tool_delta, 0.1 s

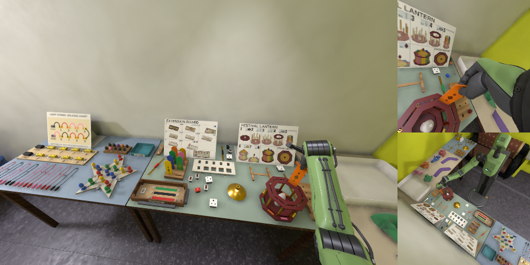R 509 508 431, 7 100 3, 80 -8 60, 0, tips 15 39 124, 24 53 126, 7 53 125, -10 43 56. Base. Camera 1564, 0 58 82, 100 0 0

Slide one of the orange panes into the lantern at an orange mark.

R500500507t502514495i498492497m499492496r500500500 B500500500
